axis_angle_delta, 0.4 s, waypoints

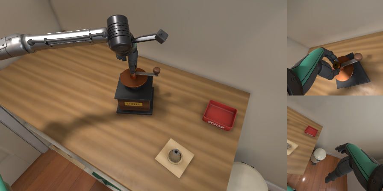R 440 -170 1130, 0 0 -100, 100 0 0, 96, tips 15 -12 123, 21 106 124, 4 106 125, -13 107 122, -28 104 102. L 566 366 1017, 0 -1 -100, -67 -74 1, 19, tips 14 -30 123, 23 -65 125, 6 -65 124, -10 -42 56, -22 -42 51. Base. Camera 270 3 1429, 43 46 -78, 70 -71 -3

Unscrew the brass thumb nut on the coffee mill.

right position: 0.1 0.0 0.0
left position: 0.2 0.1 0.0; rotation: 0.02 0.01 1.00 51.3; gripper: 0.5; thumb: 0.4 -2.2 -0.8; index: -0.2 1.1 -0.3; middle: 0.0 1.1 -0.4; ring: 0.0 0.0 0.0; little: 0.1 0.1 0.1
base: 0.0 0.0 0.0
